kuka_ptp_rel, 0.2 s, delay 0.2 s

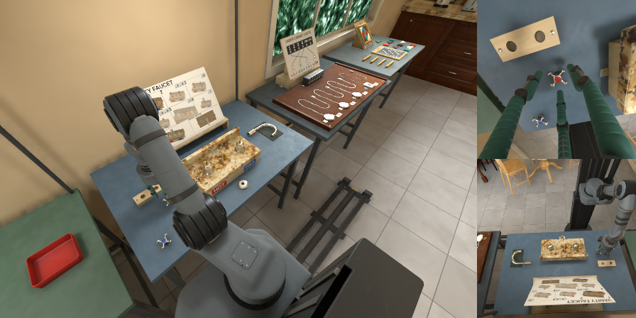R joints -13 15 40 115 -8 29 145, 555 23 58, 0 0 -100, 44 -90 1, 62. Torso joints 775. Base. Camera -3 114 808, 49 -46 -74, -69 -73 0

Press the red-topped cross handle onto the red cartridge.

; hold
